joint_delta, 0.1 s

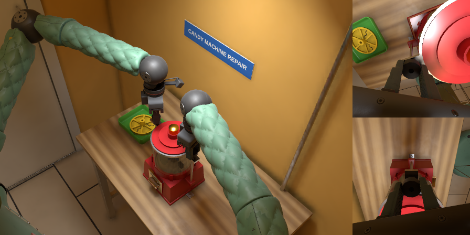R joints 120 40 -103 113 113 -87 -33, 669 -104 266, 0 0 -100, -98 -22 0, 30. L joints 120 39 -102 112 113 -88 38, 669 93 267, 0 1 -100, -54 -84 0, 29. Torso joints 440. Base. Camera 206 -578 1121, 44 53 -73, 77 -63 1

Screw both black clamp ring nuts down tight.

R524494469500512519761488 L471504534498488480232489 B500500500
